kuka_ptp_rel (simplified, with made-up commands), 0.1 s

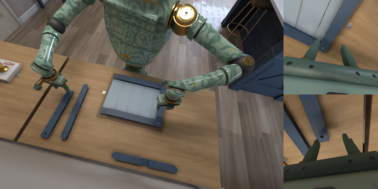R joints 49 35 -52 85 91 -114 61, 497 -250 61, 1 0 -100, 23 -97 0, 62. L joints 66 79 -83 127 100 -92 -71, 327 349 127, 1 0 -100, -54 84 -1, 56. Torso joints 413. Base. Camera 654 300 794, -45 -13 -89, -46 88 10

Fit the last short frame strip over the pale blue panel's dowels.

R: PTP_REL {A1 1.87, A2 -3.05, A3 -0.33, A4 -4.60, A5 -0.71, A6 0.13, A7 -1.29}
